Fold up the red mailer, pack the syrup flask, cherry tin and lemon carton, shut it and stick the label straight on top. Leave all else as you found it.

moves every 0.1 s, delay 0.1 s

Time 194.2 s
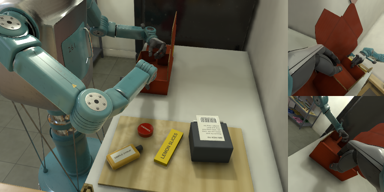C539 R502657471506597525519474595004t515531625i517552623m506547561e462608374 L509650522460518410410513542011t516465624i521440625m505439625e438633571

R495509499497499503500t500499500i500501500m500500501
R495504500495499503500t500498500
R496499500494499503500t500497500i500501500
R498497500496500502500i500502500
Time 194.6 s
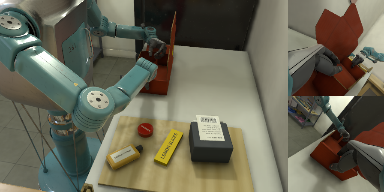C539 R501657471505597522519478596005t514530625i517554623m506547562e463607375 L509650522460518410410513542011t516465624i521440625m505439625e438633571

Rt501497500i500503500m500499501
Ri500503500
R500500500t500498500
Rt500505499i498506502m500498507
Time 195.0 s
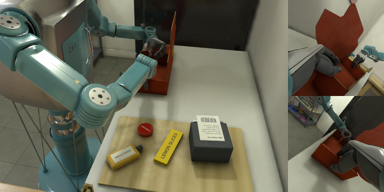C539 R500656470502599517519483597010t515527625i517557624m506546563e464605375 L509650522460518410410513542011t516465624i521440625m505439625e438633571

Rt500509500i499501502m500497511
R501500499499500500500
R501500498t500506500i500495500 L500504500
R501501498499500500500t500507500i500494500
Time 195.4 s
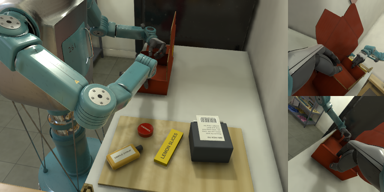C539 R500656470503599517519483597004t515533625i516561626m507543571e464605375 L509650522460518410410513542011t516465624i521440625m505439625e438633571

R503501494499500500500t500507499i501494500 L502504494
R505501487t501507498i501493498 L504504487
R507502478t501515494i503483493m500500498 L506504479
R509502471t503522490i505473487m500500497 L509503473
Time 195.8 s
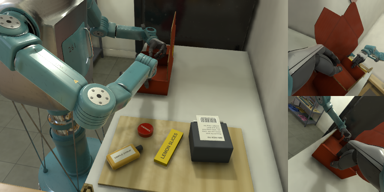C539 R501655468503599516518484597000t515538625i516559627m506543573e464604374 L509650519460517410410513542011t516466624i521440625m505439625e438634570

R509502467t503523489i506473486m500500497e491493481 L510503468
R510501465i505474487m500500497 L511504465
R510501464i505475488m500500497 L511504464
R510501465500501500500m500500497 L511503464499501502500
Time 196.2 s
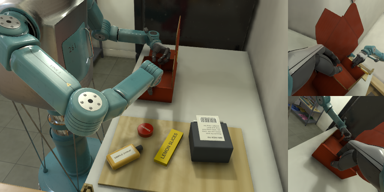C539 R505655455503599515519484597000t515539624i516557625m506543570e460602366 L513650507460517410410513543011t516466624i521440625m505439625e441637565

R510501466m500500497 L511503465
R509501468 L510504468
R508501473t503522491m500500497 L509504473
R506500478 L507504477
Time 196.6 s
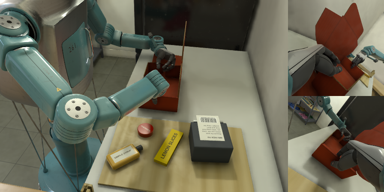C539 R508656440504599516519484597000t515540623i516558626m507544566e455602360 L518650492459516410411513543011t516466624i521440625m505439625e447639557

R504500486 L505504485
R502501494i505474487m500501498
hold
hold
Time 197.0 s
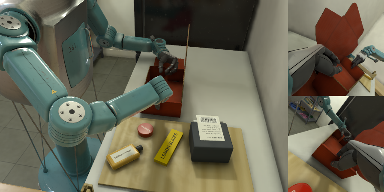C539 R510655434503599516520484597000t515540624i516558626m507544564e453601358 L519650486459516410411513543011t516466624i521440625m505439625e449640554

hold
R501501505489499503500t502515494i503483493
R503502508481498504500t500503499i500496499
R503502508486498503500t500499500i500501500
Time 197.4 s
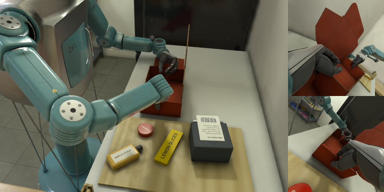C539 R510655434502600510519490598000t515539624i517557625m507545563e455600359 L519650486459517410411513543011t516466624i521440625m505439625e449640554

R502501506i499503500 L501501501
R501501505t499501499i499504500 L501491500501500501500
R501500505t499501499i499504500e503497502 L501479502502501500500
R501500504t500494499i500507500m500500502 L502470508510502495500t500502500i500499500m500499500
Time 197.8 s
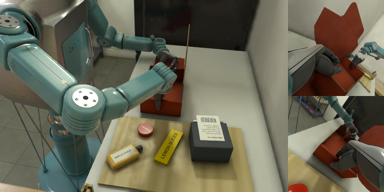C539 R511656436499600497518503598002t515535624i516559625m507545563e460597363 L520649486459517410411512543011t515466624i521440625m504439625e449640555

R501500504t500486500i500511500m500497504 L504468513520503490500t500504500i500497500m500497500
R501502504t500482500i499515500m500499507 L505471516525504487500t500505500i500496500m500496500
R501503503501500500500t500481500i499517500m500500506 L504475517526505487500i500496500e522466535
R500504503t500484500i499515500m500501506 L503479515524505488500
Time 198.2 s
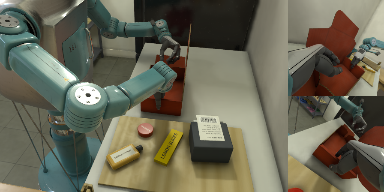C539 R511656438499600498518503598018t515524624i516570625m507542567e461596364 L521637491459544420414512550017t515469624i521438625m504437625e454631567

R500505503m499501506 L503483512520504490500
R500505502m499499505 L502491506511502494500
Rm499500504 L501497502
Rm500500501 L500500500500500500500
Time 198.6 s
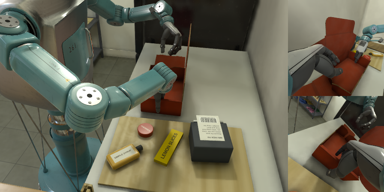C539 R511657439499600498518502598040t515509624i515585625m506544573e462597365 L522631497463569438419509557021t515471624i521435625m504435625e461621576

hold
Rm501500499
Rm500500499
L499500499
R500501499 L498500498
hold
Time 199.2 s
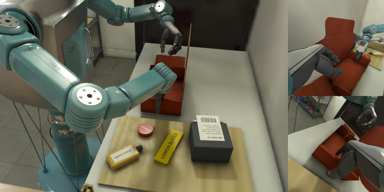C539 R511657439499600498518502598042t515508624i515585625m506543574e462597365 L522631497464570438419509558021t515471624i521435625m504435625e461621576

hold
L500500500
hold
Lt500501501i500499501m500501500
Lt500508502i500489502m500508495
Lt500522502i498475502m501518479
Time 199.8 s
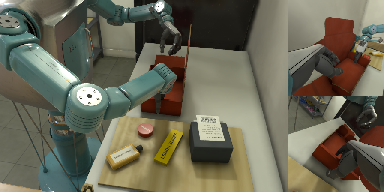C539 R511658439499600498518502598042t515508624i515585625m506543574e461597365 L522631496464570438419509558022t515472625i521434626m504436625e461621576

Lt500534500i495468499m502520463
Lt500531498i495471496m501512459
Lt500521497m500502473
Lm501501489
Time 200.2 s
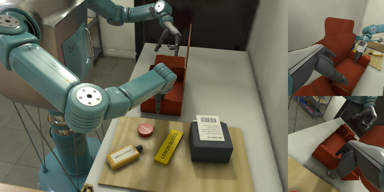C539 R511658439499600498518502598042t515508624i515585625m506543574e461597365 L522631496464570438419509558063t515506625i516399625m506457583e461621576

Lt500504499m500500495
hold
R500502501 L501500503500502498500t500491501i499505501
R500507502 L502501509500506494500t500488501i499510501
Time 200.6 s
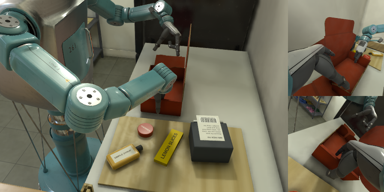C539 R511658439499600498518502598042t515508624i515585625m506543574e461597365 L522631496464570438419509558071t515512623i516395624m506456575e461621576

R500512503 L503501513500510491500t500488501i500512501
R500515504 L503501514501511490500t500491500i500513500
R501515503499500500500 L503501514501511490500t500495499i500513500
R501511502496500500500 L503501515501511490500t500496498i500513500
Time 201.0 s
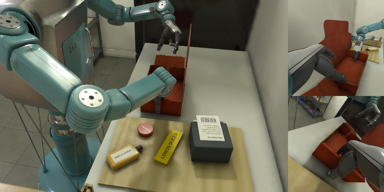C539 R511663440499600498518502598042t515508624i515585625m506543574e462600367 L523631502465575444429518568049t515497625i515411625m506456574e462620576

R500508502495500500500 L502501515500511489500t500492499i500513500
R499508500 L503502515500511489500t500488500i500512500
R499510498 L503502514501511490500t500488500i500512500
Ri501503500 L504502514501511490500t500489500i500512500
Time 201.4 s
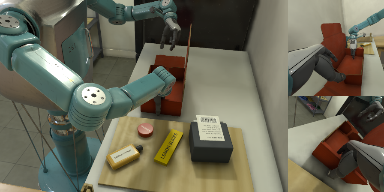C539 R512664441500600495518505598040t515508624i515583625m506543574e463600369 L524632509469580449446528579031t515488624i515426625m506456574e463619575

Ri501504501 L503502515501510490500t500491500i500512500
L503502515500510490500t500491500i501511500
Ri500504501 L503502515501511490500t500490500i500506500
Ri500505500 L504502514501511490500t500489500i500503500
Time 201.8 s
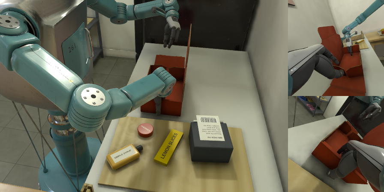C539 R512664441500600496518504598041t515508624i515583625m506543574e463600368 L525633515474585454463535586013t515476624i516440626m506456574e465618575

L504502514501511490500i500501500
Ri500506500 L503502515501511490500t501494498i502509497m500500499
L503502515501511490500t500499500i500501500m501500500
Ri500506501 L503502515500511490500t500499500i500501500
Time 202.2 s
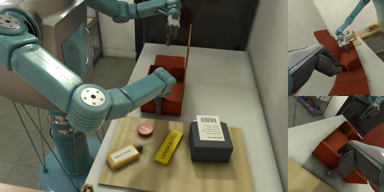C539 R512664441500600496518504598041t515508624i515584625m506543574e462600368 L527634522481589459484538591000t515466624i517446624m506456574e468616575

L503502515500511490500t501489497i501509497m500500498
Ri499507500 L503502515501511490500t500500501i500498500m499500500
R499510499 L503502515501510490500t500499500i500499500
L503502515501510490500t499502502i499493502
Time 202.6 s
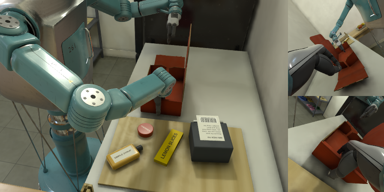C539 R512664441500600496518504598041t515508624i515584626m506543574e462600368 L528635528488592462505539592000t516463624i517447624m506456573e470614575

Ri500508500 L503502512501509492500m500500501
L502501506
hold
Ri499509500 L501501501500500500500
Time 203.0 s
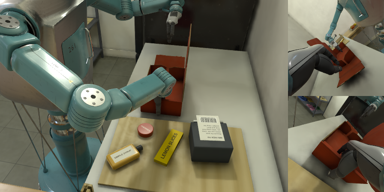C539 R512664441500600496518504598041t515508624i515584625m506543574e462600368 L529635532493593463517537591000t515464625i516442625m506456575e472613575

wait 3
Ri499510499
L502501500
hold
hold
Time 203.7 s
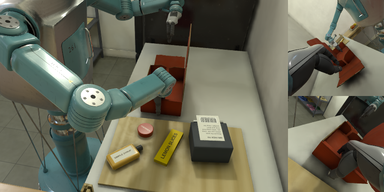C539 R512664441500600496518504598041t515508624i515584625m506543574e462600368 L529635532493593463517537591000t515464625i516442626m506456575e472613575

hold
Ri499510499 L494501487507500499500t500493499i500505500
L486502471513500498500
Ri499511499 L479503458518500497500i501506500
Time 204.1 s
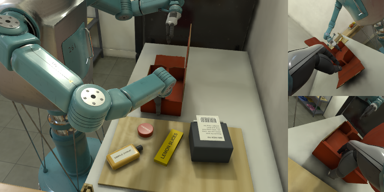C539 R512664441500600496518504598041t515508624i515584625m506543574e462600368 L528635530494594467517533593000t515463625i516443626m506456575e471613575

L476505453520500496500t501496499i501505498m500500499
Ri500511500 L479513459518500497500t502485494i503517493m500500497
L485522470513500498500t502480492i504520491
L493529485506500499500t501489496i502511496m500500497
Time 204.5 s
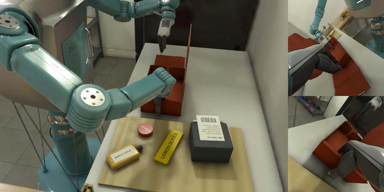C539 R512664440500600496518504598042t515508624i515585625m506543574e462600368 L518640512499600497518503598000t515458624i517448625m506456573e471615574

L499533495t500497499i500503499m500500497
L501533500t501498499i501503499m500500497
Ri499511499 L502529499500501500500i501503499m500500497
L505517491i501503499m500500497
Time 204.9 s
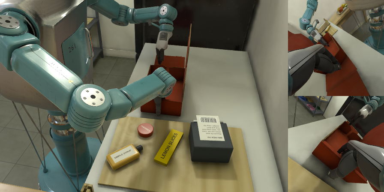C539 R512664441500600496518504598041t515508624i515585626m506543574e462600368 L516653510500600500519500598000t515458624i517447626m506456569e468619572

L509506482500502500500t500497499m500500499
L509501478500504500500
Ri499512499 L506500478500505500500
L502500478500505500500
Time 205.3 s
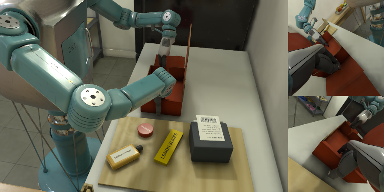C539 R512664440500600496518504598041t515508624i515585626m506543574e462600368 L519656502500600500523500597000t515458624i517447626m506456568e472622566

L498500478500505500500
L494501480500505500500t500498499
L491501482500505500500
L490501485499504500500
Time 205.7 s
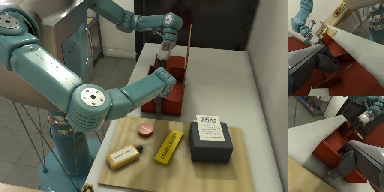C539 R512664440500600496518504598041t515508624i515585626m506543574e462600368 L517656493500600501530499595000t515459624i517447626m506456568e475623559

L489501488499504500500
L489501490500503500500i500502499
L489501493500502500500
L494501496
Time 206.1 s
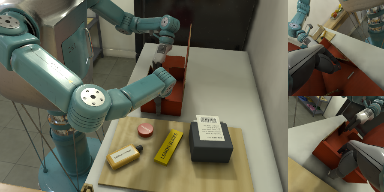C539 R512664440500600496518504598042t515508624i515585626m506543574e462600368 L512656488500600500535500594000t515459624i517447625m506456568e475624557

L499498499
L502486500
L504472500
Ri499513498 L505462500
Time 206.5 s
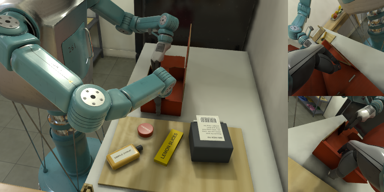C539 R512664440500600496518504598042t515508624i515585626m506543574e462600368 L511653487500600500536500593000t515459624i517447625m506456568e476624557

L506459502
L510467516498498501500t500500499i500501500m500500502
Ri499512499 L514479532495497502500t500504500i499496501
L518491545493496503500t500507500i499494500m500500502
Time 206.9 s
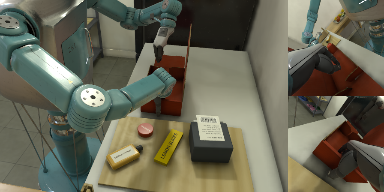C539 R512664440500600496518504598042t515508624i515586625m506543574e462600368 L514636491500600498534502594000t515459623i517447626m506456569e481618557

L519499550492495503500m500500505
Ri499511500 L519502552492495502500m500501504
L519502553493495502500t501501501
L520502553493495502500m500500501
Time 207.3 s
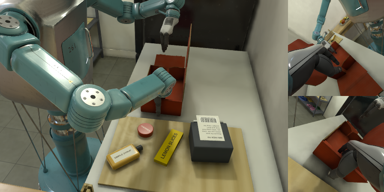C539 R512664440500600496518504598042t515508624i515587625m506543574e462600368 L521635509497599487528513595001t515466624i516442625m506456573e475615569

Ri499510499 L519502552492495502500t500499500
L517503546493495502500t500499500
L514502538495496502500
L509501522
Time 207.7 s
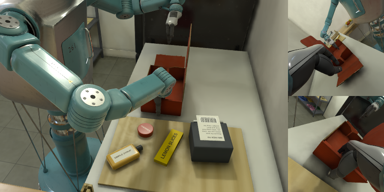C539 R512664441500600496518504598042t515508624i515586626m506543574e462600368 L529635533495597474519526595001t515465624i516441625m506457574e472611575

hold
hold
L501501500
L501503501
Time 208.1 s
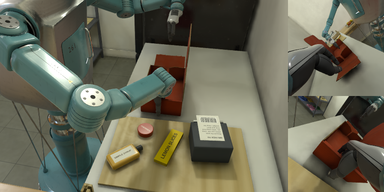C539 R512664440500600496518504598042t515508624i515586626m506543574e462600368 L530635536495596473519527594001t515465624i516441625m506457574e473610576

Ri499510499 L501514502
Ri500509499 L502526503
L502533504
L502535504t500499500
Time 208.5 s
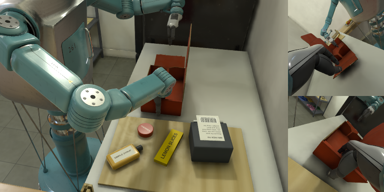C539 R512664441500600496518504598042t515508624i515586625m506543574e462600368 L531642537495596474518527595001t515465624i516441625m506457574e473611575

L501534504
L502533504
L502533504
L501530503
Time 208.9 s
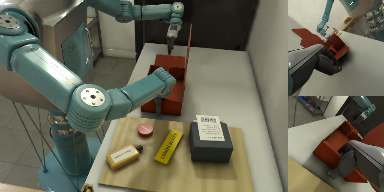C539 R512664441500600496518504598042t515508624i515586625m506543574e462600368 L531655539495596473519527594000t515464624i516441625m506457574e472615572

L501518502
Ri499508499
L501501501
hold
L501501499t500504500i500496500
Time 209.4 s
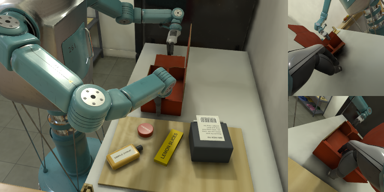C539 R512664441500600496518504598042t515508624i515586625m506543574e462600368 L531663539495596474519527595000t515464624i516441625m506457574e473616570

Ri500508500 L499499490498499501500t500505500i500495500
L497498481495500501500t500503500
L497492479489500502500t500507500i499492500
L498486480483500503500t500503500i499494501
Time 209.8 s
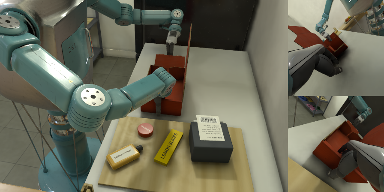C539 R512664441500600496518504598042t515508624i515586625m506543574e462600368 L530662534494595469518532593006t515468624i516438625m506456574e472618570

Ri500508500 L498483482483500504500t500508500i499489501
L497483481486500503500t500503500i499496500
L497483479488500502500t500508500i500493500
Ri499507500 L497485478490500502500t500502500i500499500
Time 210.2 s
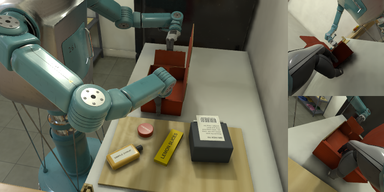C539 R512664441500600496518504598042t515508624i515586625m506543574e462600368 L528654525490585448516553583016t515474624i515430626m506456574e472621567

L496488476491500502500t500506500i500493500
Ri499507501 L496491475491500502500t500502500i500496500
L496494474490500502500t500507500i500489500
L496498474491500502500t500510500i500485500
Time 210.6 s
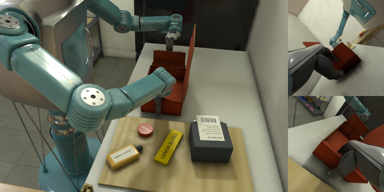C539 R512664441500600496518504598041t515508624i515585626m506543574e462600368 L526648515488577437514564575023t515479624i515426625m506456574e470624563

L496502476493500502500i499486499
L497503479495500501500t500502500i499494499
Ri500509499 L498502480500500500500t501500500i500499499
L497502479506500499500t500496500i500501500
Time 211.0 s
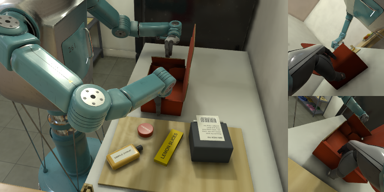C539 R512664441500600496518504598041t515508624i515585627m506543574e462600368 L524648504487570430513571569037t515487624i515414625m506456574e468629558

Ri500509498 L497502478513500498500i500506501
L497501478517500497500t500498500i500507501e500496505
L498501480518500496500i500506500
L498502484516500497500t500498500
